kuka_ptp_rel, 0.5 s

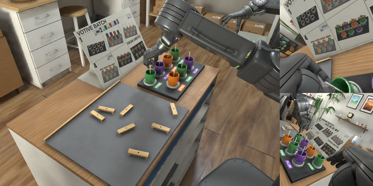R joints 82 72 -84 93 139 -52 -46, 520 -257 187, -3 44 -90, 59 73 34, 81, tips 13 -10 103, 18 89 104, 3 90 105, -11 90 102, -24 88 86. L joints 116 30 -136 99 73 -72 121, 573 233 108, 0 0 -100, -63 -78 0, 0, tips 12 -31 104, 14 -48 105, 6 -36 61, -8 -33 54, -18 -33 49. Torso joints 634. Base. Camera -129 807 662, 63 -46 -62, -59 -81 1

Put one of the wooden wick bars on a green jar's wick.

L: GRIP(20.2)
L: SET_thumb({thumb_x -0.2, thumb_y 13.9, thumb_z 0.0})
L: SET_index({index_x -1.2, index_y -13.2, index_z -0.1})
L: SET_ring({ring_x 0.0, ring_y 0.1, ring_z 1.1})
L: SET_little({little_x -0.1, little_y 0.0, little_z 1.1})
